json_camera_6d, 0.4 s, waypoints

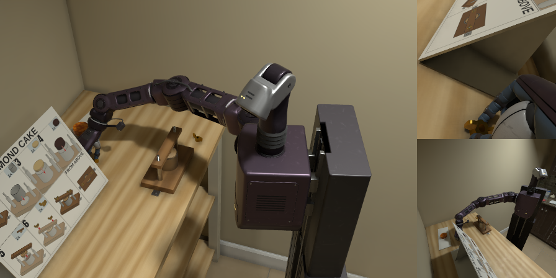R -385 70 1671, 1 74 67, -69 49 -54, 6, tips 13 25 104, 14 50 105, 5 37 56, -8 34 51, -17 33 46. Base. Camera 2042, -1 -74 -67
{"arm": {"position": [-0.385, 0.070, 1.671], "rotation": [0.727, 0.456, -0.513, -0.686, 0.490, -0.537], "gripper": 0.006, "thumb": [0.013, 0.025, 0.104], "index": [0.014, 0.050, 0.105], "middle": [0.005, 0.037, 0.056], "ring": [-0.008, 0.034, 0.051], "little": [-0.017, 0.033, 0.046]}, "base": [0.000, 0.000, 0.000]}

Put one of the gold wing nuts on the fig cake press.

{"arm": {"position": [-0.380, 0.046, 1.656], "rotation": [0.727, 0.456, -0.513, -0.686, 0.491, -0.536], "gripper": 0.000, "thumb": [0.015, 0.037, 0.100], "index": [0.015, 0.038, 0.101], "middle": [0.005, 0.038, 0.053], "ring": [-0.008, 0.035, 0.048], "little": [-0.018, 0.034, 0.044]}, "base": [0.000, 0.000, 0.000]}
